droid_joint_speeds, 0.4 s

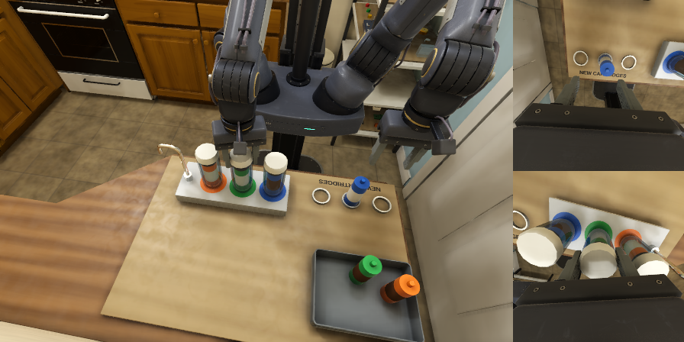R joints -60 42 -59 103 19 56 158, 435 -113 161, 0 0 -100, 34 -94 0, 56. L joints -19 15 -14 104 -18 65 14, 419 222 216, 0 0 -100, 2 -100 0, 64. Torso joints 524. Base. Camera 814 -12 660, -58 -9 -81, -17 98 1

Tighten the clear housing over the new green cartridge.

[0.05, -0.04, 0.08, 0.00, -0.07, -0.02, -0.22, 0.39, 0.00, 0.00, 0.00, 0.00, 0.00, 0.00, 0.00, 0.42, 0.000, 0.000, 0.000, 0.000]
